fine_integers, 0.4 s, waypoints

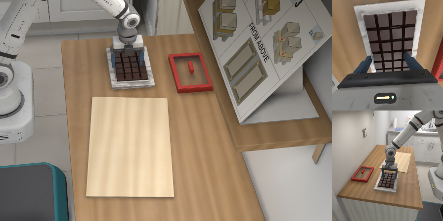R 531 135 907, 1 0 -100, 100 0 1, 95. Base. Camera 294 -1388 2303, 18 66 -73, 98 -18 8
53132,13473,90704,22199,22150,112,9487,0,0,0

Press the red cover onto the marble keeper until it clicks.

55756,13029,94026,19468,24643,8,6687,12,-6,-7
